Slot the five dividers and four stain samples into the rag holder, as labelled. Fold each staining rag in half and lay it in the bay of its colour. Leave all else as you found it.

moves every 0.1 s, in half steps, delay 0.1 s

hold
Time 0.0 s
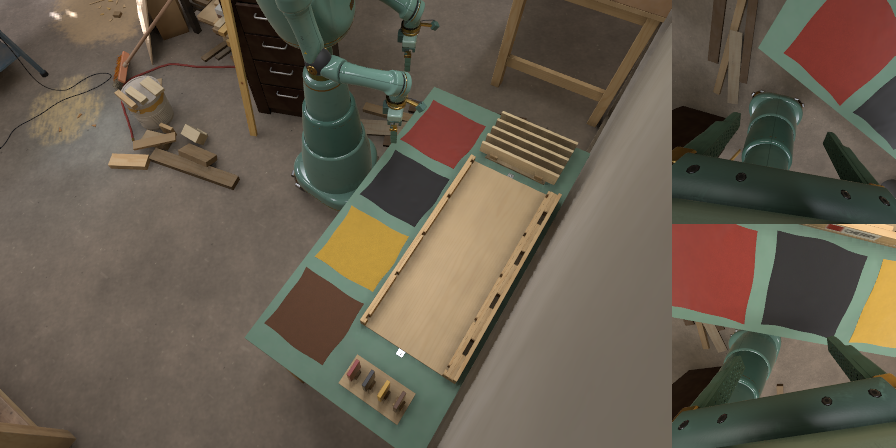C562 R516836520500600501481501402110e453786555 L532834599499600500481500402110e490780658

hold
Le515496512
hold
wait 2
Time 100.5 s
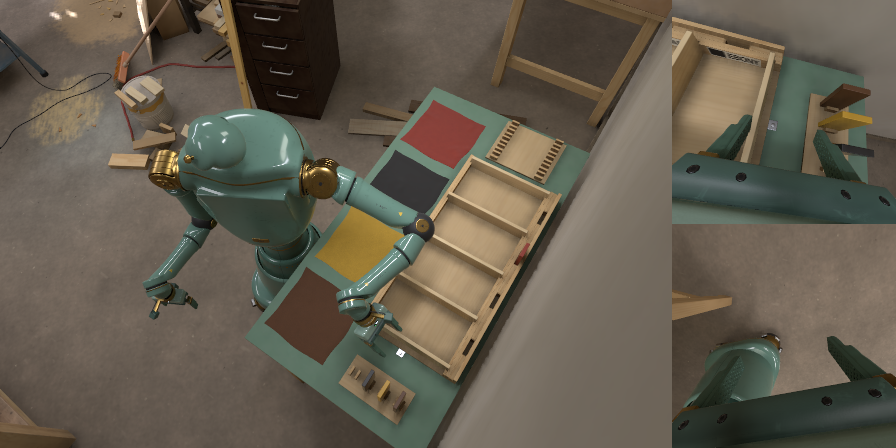C562 R307919392500600500401500513110e339869456 L500863337550579465442500418082e523814407

L436510433
L443512438
L451514447
L465514460
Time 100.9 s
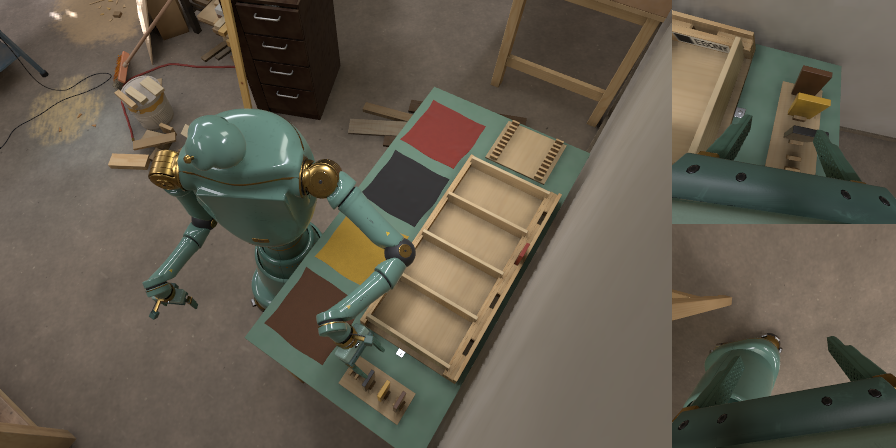C562 R307919392500600500401500513110e339869456 L485865321550579465442500418082e506824391

L476510472e474502478
L488504487
L497500497
hold
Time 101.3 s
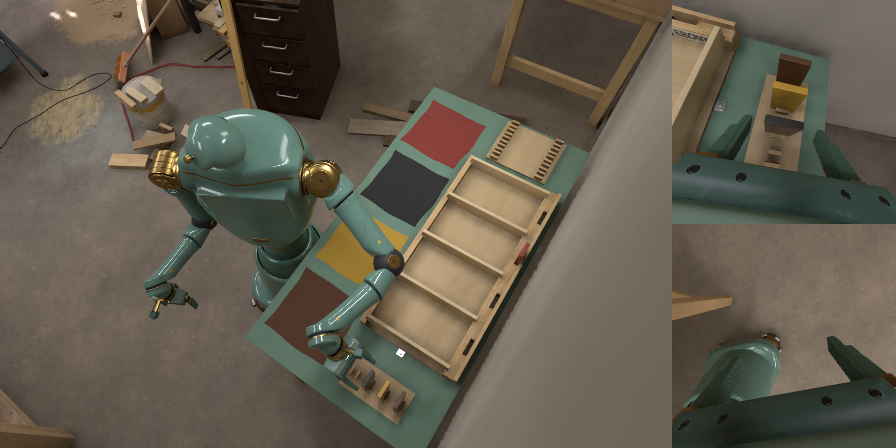C562 R307919392500600500401500513110e339869456 L480867316551579464442500418082e502825388

hold
L504504499
L508512496
L511518493
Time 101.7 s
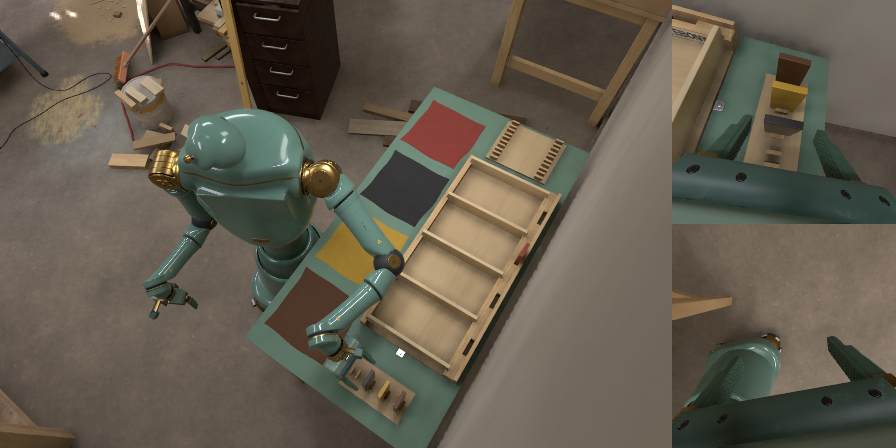C562 R307919392501600500401501513110e339869456 L480868315550579464442500419082e502825388

L511524491
L513524492
L513524492500500500493
L514524490
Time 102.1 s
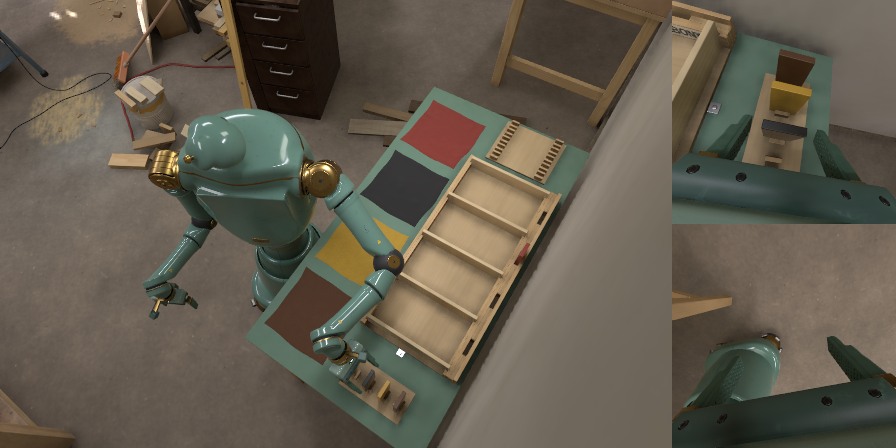C562 R307919392501600500401501513110e339869456 L483872314550579464442500419082e502826389

L514524490
L511518493499500502497
L508512496
L505506498
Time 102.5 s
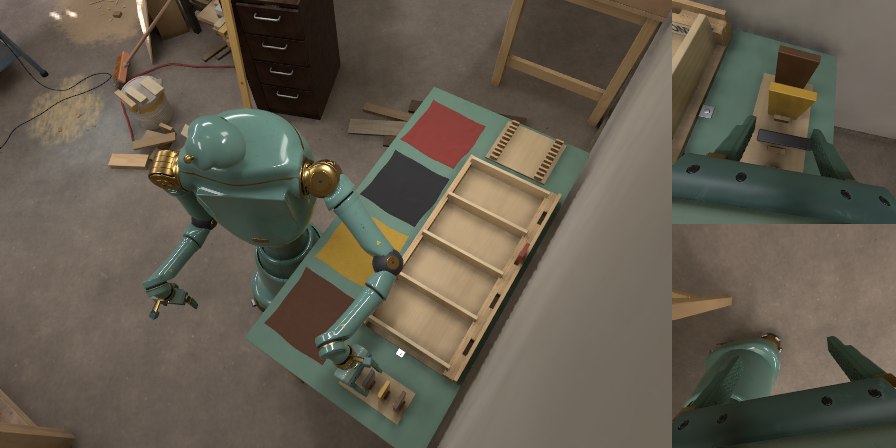C562 R307919392501600500401500513110e339869456 L486877312550579464442500418072e501827389

hold
hold
L499498502500500500490
hold
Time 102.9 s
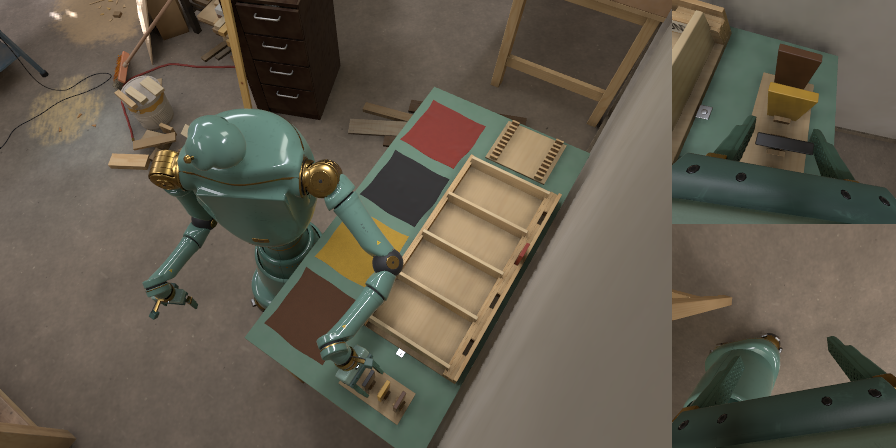C562 R307919392501600500401500513110e339869456 L486878311550579464442500418072e501827389

hold
L500500500500500500460
L500500500500500500460
L500500500500500500490
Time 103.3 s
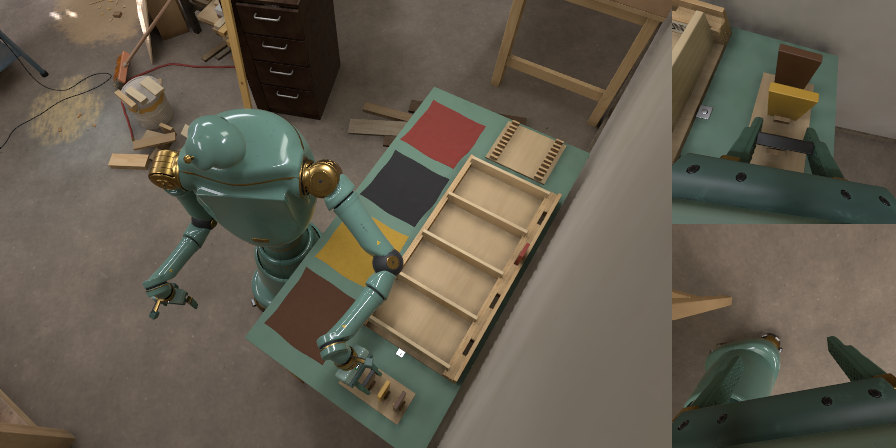C562 R307919392501600500401501513110e339869456 L486878311550579464442500418055e501827389

L500500500500500500490
L500500500500500500490
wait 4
L500486500
L499470502
L503456503
L506450508
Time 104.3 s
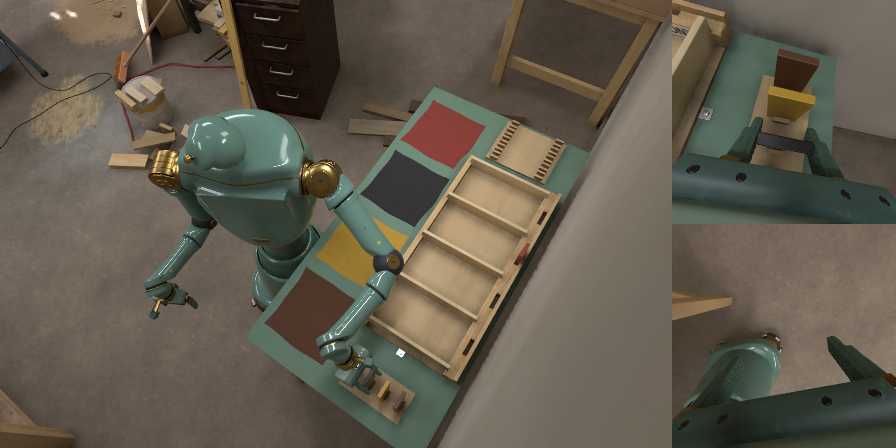C562 R307919392501600500401501513110e339869456 L486875311550579464442500418055e502826389

L520446528
L535446550
L547454565e566464546
L552466571
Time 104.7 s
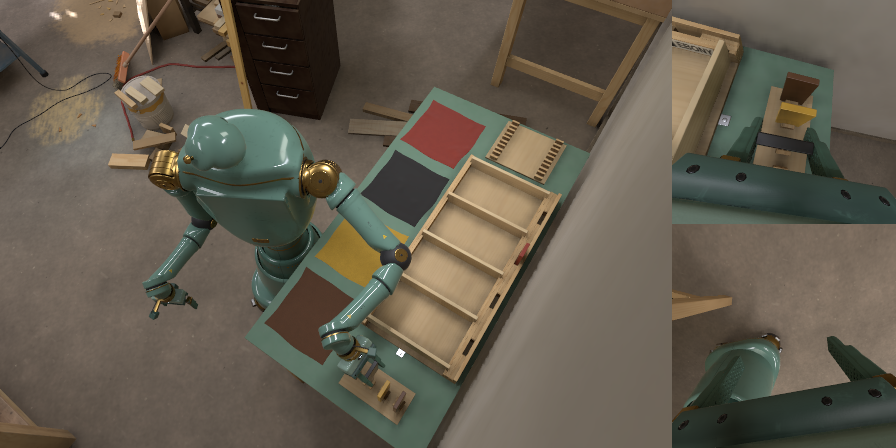C562 R307919392501600500401501513110e339869456 L492863319550579464442499419055e513820395

L552482558
L553492542
L566498519
L578500502501500498500
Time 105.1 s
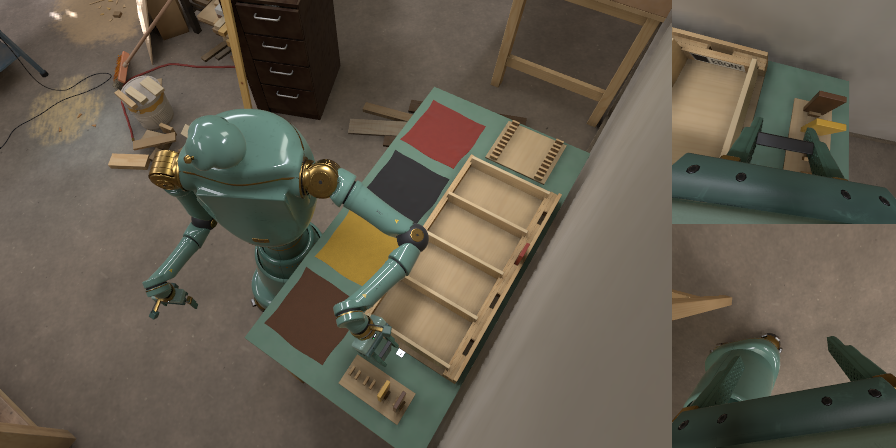C562 R307919392501600500401501513110e339869456 L503860330550579464442500418055e523813406

L591500489
L597498483
L597498483
L596498487
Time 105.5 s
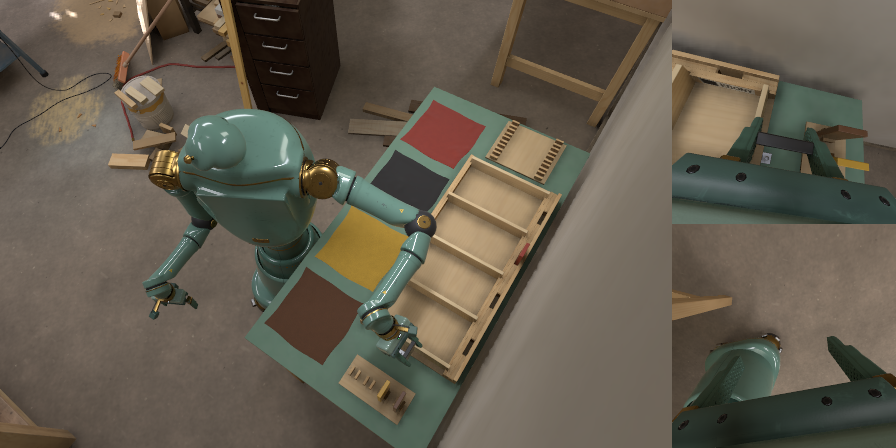C562 R307919392501600500401501513110e339869456 L520860327550579465442500418055e526809410

L592498498
L586498509
L583498524
L580502536
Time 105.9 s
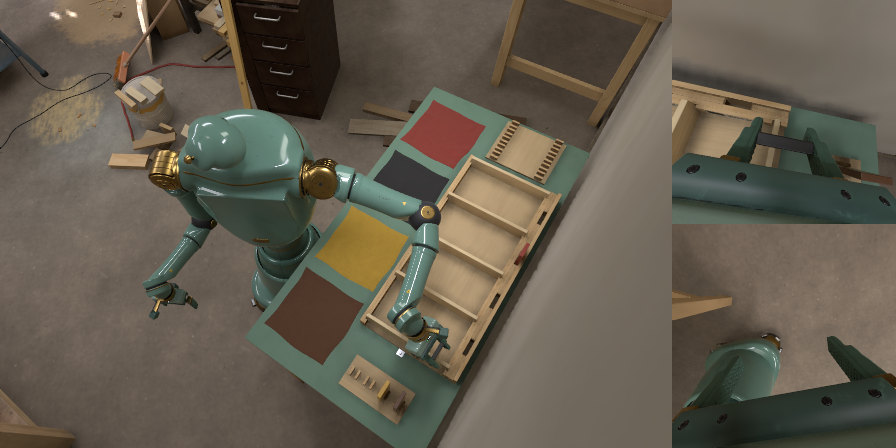C562 R307919392501600500401501513110e339869456 L542860327550579464442500418055e531803417

L579504540
L576508537
L562512528
L549518517
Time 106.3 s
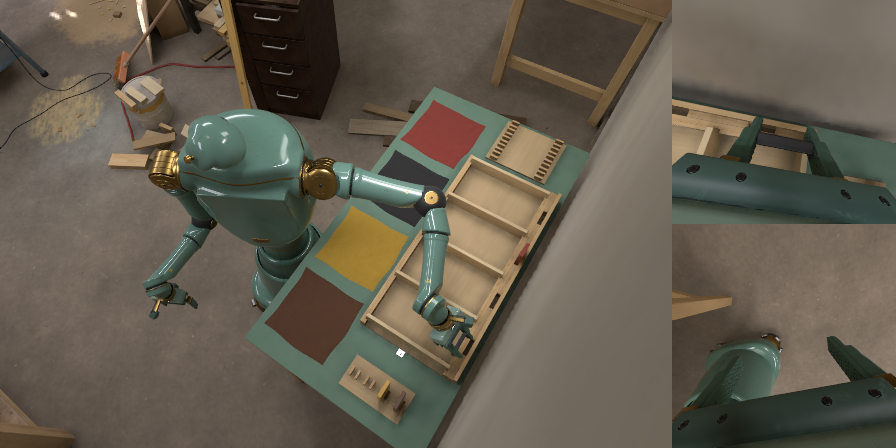C562 R307919392501600500401501513110e339869456 L559861335550579464442500418055e533796424

L535522508
L523524502
L511514500
L502504501
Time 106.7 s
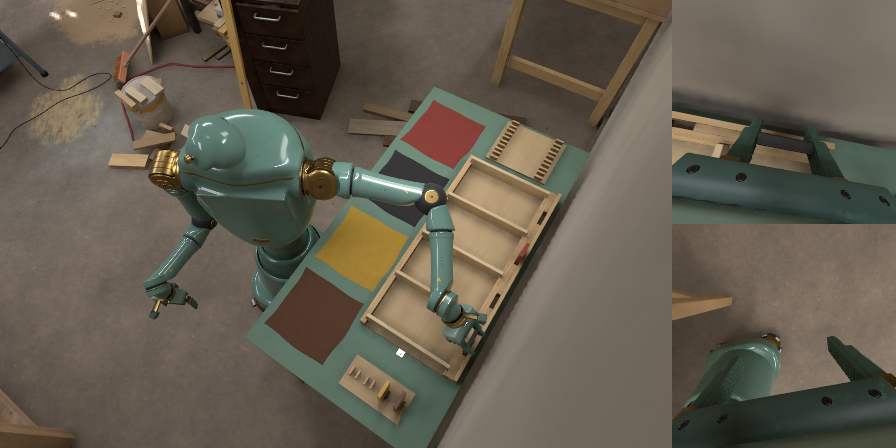C562 R308919392501600500401500513110e339869456 L566866336550579464442500418055e533797423

hold
hold
hold
L498502499
L498504499
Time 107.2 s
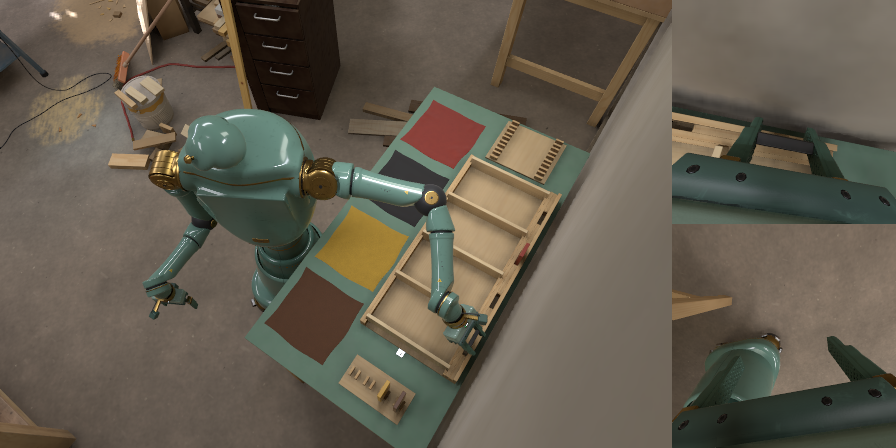C562 R307919392500600500401500513110e339869456 L566866336550579464442500418055e533798423

L498508499
L500508500
L500508500
L502506501
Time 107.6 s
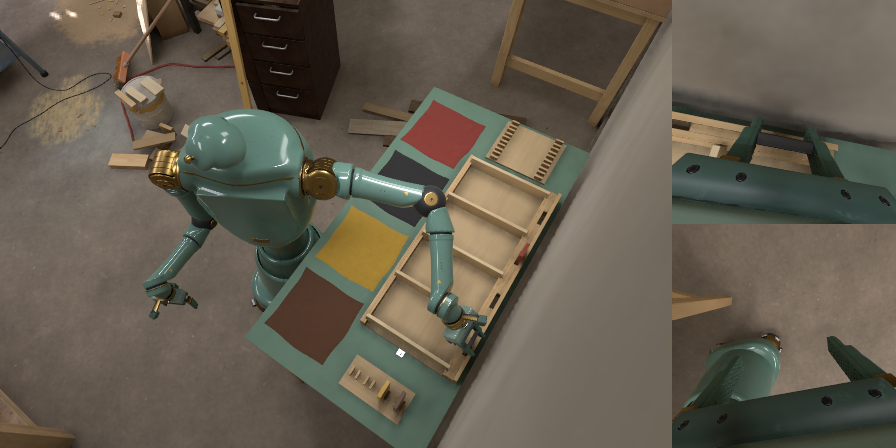C562 R307919392501600500401500513110e339869456 L566868336550579464442500418055e533799423

L503508499
L501508498
L500508500
L499508502
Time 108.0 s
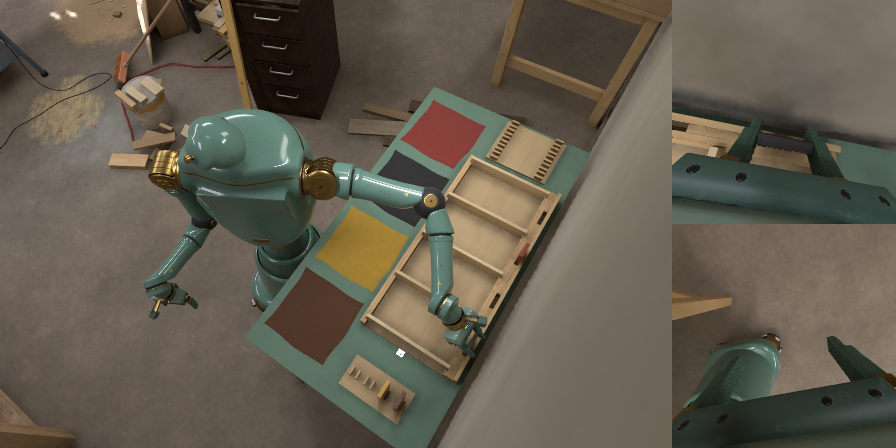C562 R307919392500600500401500513110e339869456 L566870336550579464442500418055e533800422

L499508502
L500508500
L500508500
L499506502
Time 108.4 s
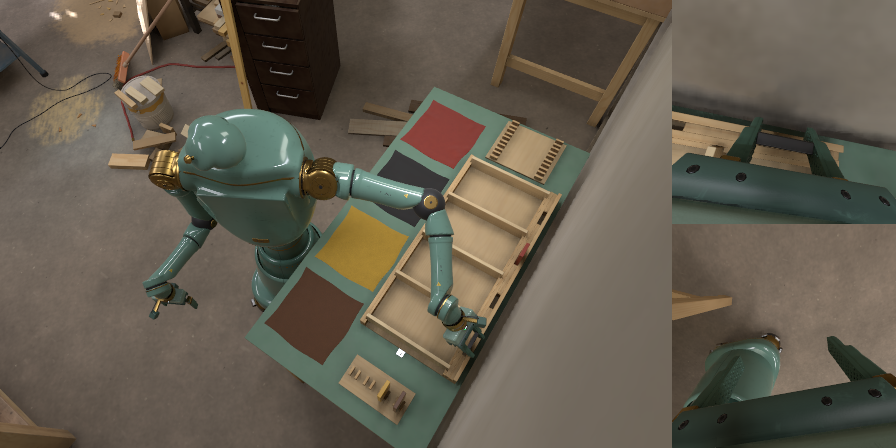C562 R307919392501600500401500513110e339869456 L566872336550579464442500418055e532801422

L499506502
L498508499
L498508499
L500508500
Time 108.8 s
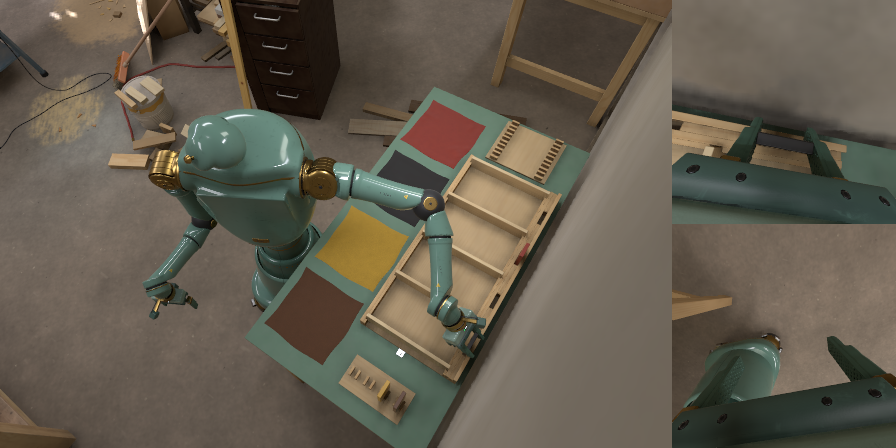C562 R307919392501600500401500513110e339869456 L566874336551579464442500418055e532802421

L500508500
L500508500
L499508502
L499508502
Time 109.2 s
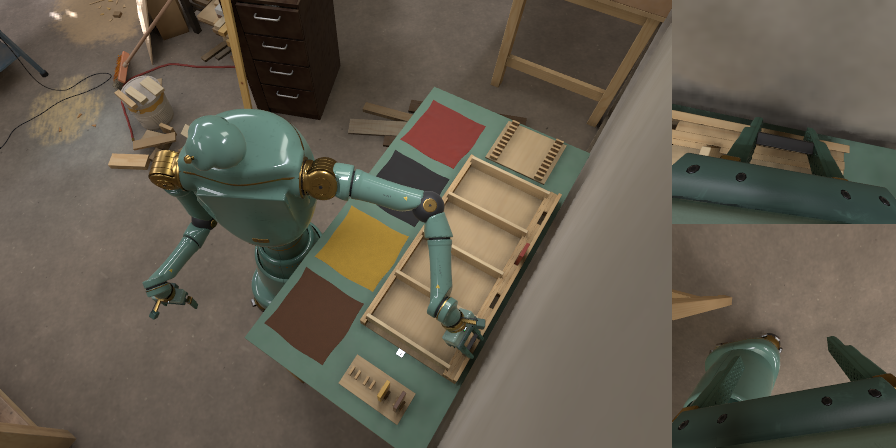C562 R307919392501600500401500513110e339869456 L566876336550579464442500418055e532803421

L500508500
L500508500
L499508502
L499508502
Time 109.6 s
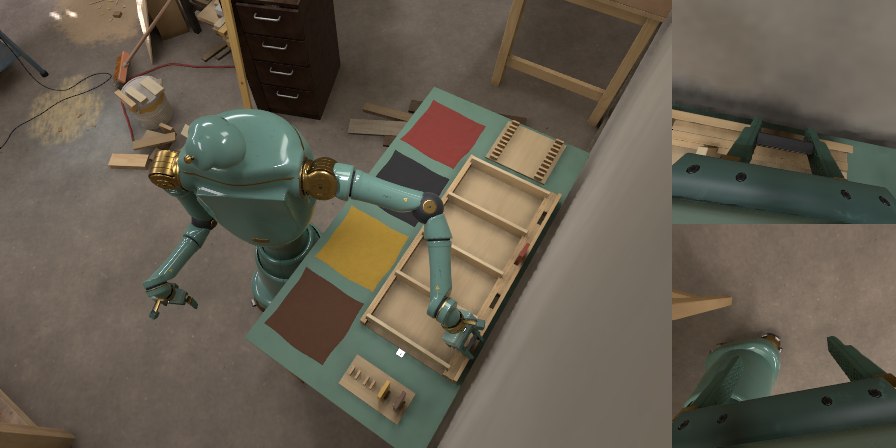C562 R307919392501600500401500513110e339869456 L566878336550579464442500418055e532804421

L500506500
hold
hold
L500504500500500500523
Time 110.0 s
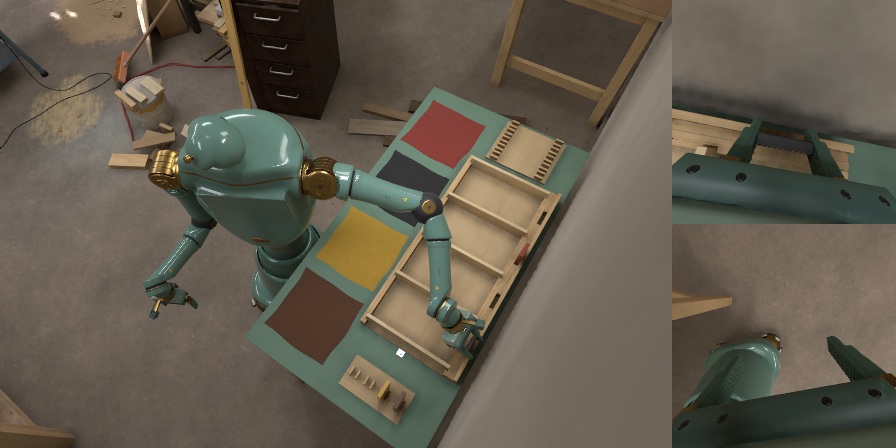C562 R307919392501600500401501513110e339869456 L566878336550579464442500418055e532804421

L500500500
L500498500
hold
hold
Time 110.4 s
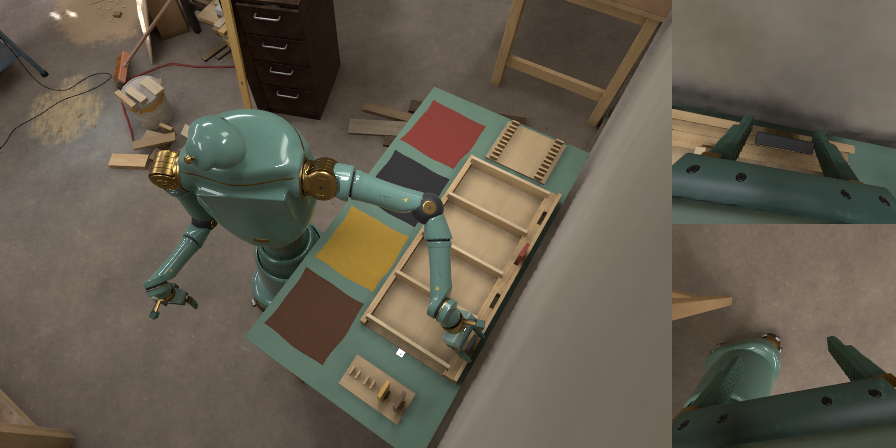C562 R308919392501600500401500513110e339869456 L566879336550579464442500418078e532804421

hold
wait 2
L492486506
L483472511500500500504
L474460519
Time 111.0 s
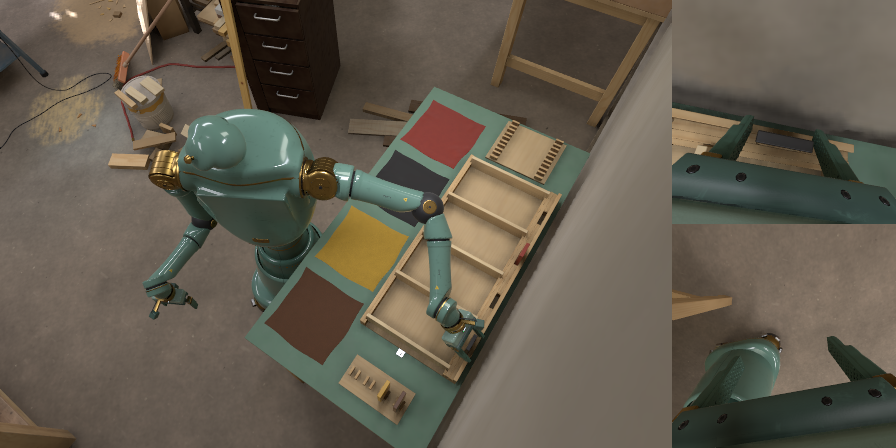C562 R308919392500600500401500513110e339869456 L565877336550579464442500418079e532801422

L466454520
L447452505
L431454486
L418466469
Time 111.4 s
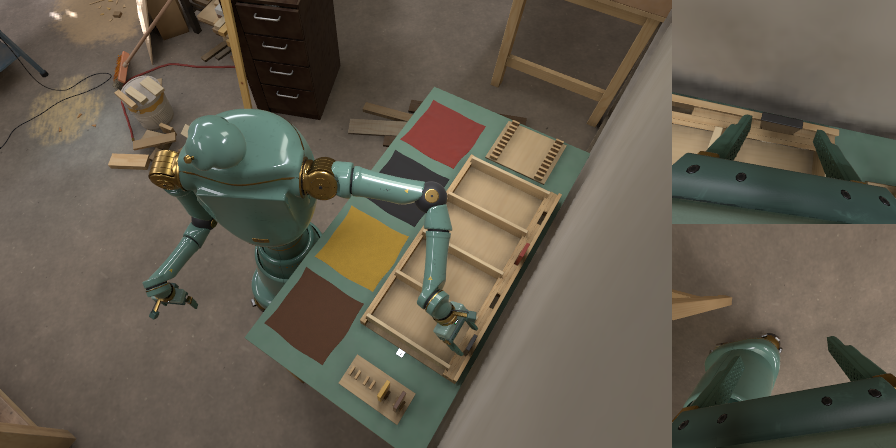C562 R307919392500600500401500513110e339869456 L556867339551578464442500418082e534796425

L413478457
L413490453e479546450
L415496453e474546447
L417496452
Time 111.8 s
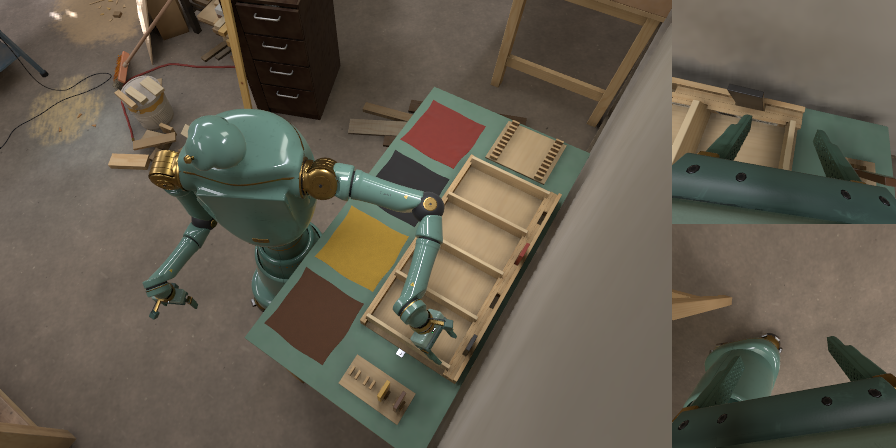C562 R308919392500600500401500513110e339869456 L537863330550579464442500418082e530805415

L418500450
L422500445
L423500441
L431502438
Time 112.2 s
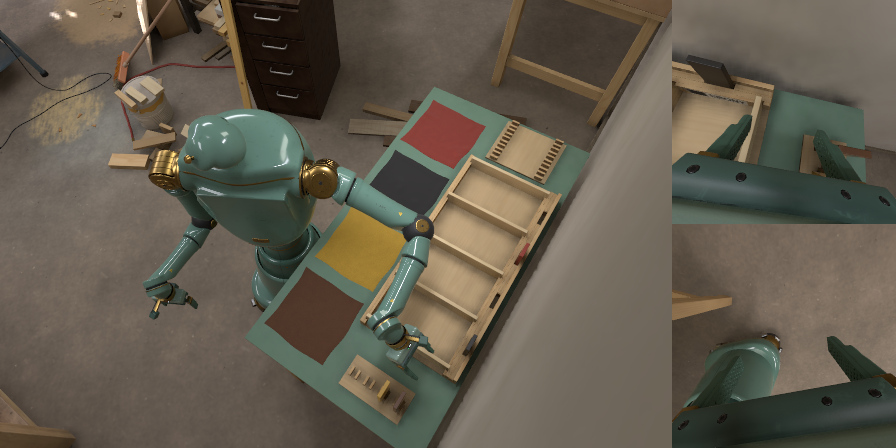C562 R307919392500600500401500513110e339869456 L520863318550579464442500418082e520815402

L436504435
L444512440
L454516448
L467516461
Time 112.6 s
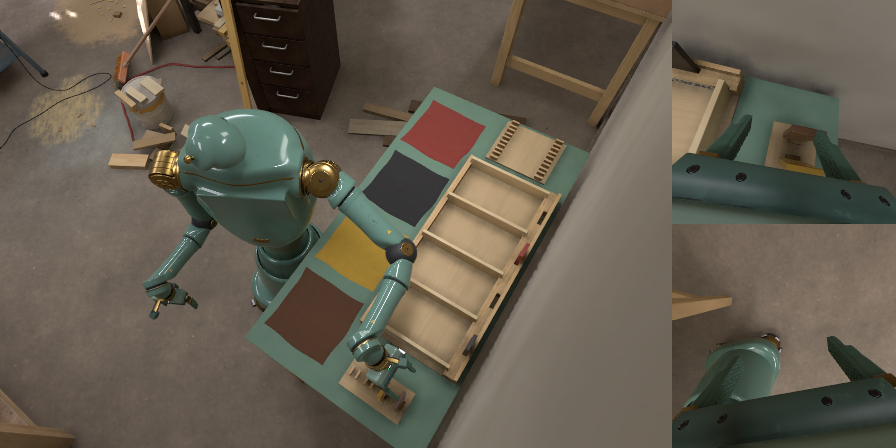C562 R307919392500600500401500513110e339869456 L507865305550579465442500418082e507821390

L476512471
L490506486
hold
hold
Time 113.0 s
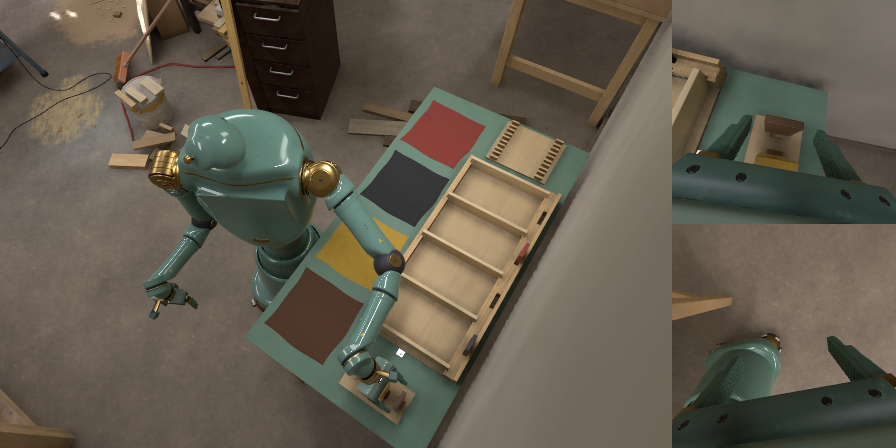C562 R307919392501600500401500513110e339869456 L503867300551579464442500418082e502822386

hold
L500500500
L501502498
L505508498
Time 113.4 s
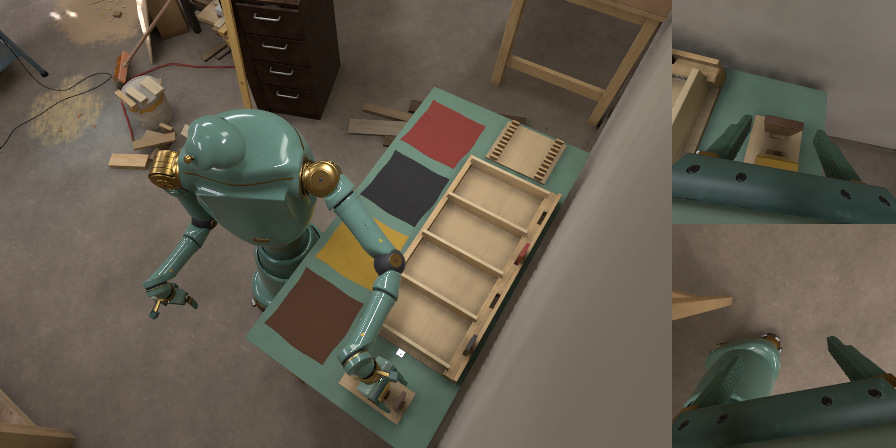C562 R307919392501600500401501513110e339869456 L503867300550579464442500418082e502822386

L508514496
L511522493
L511524491
L513526492
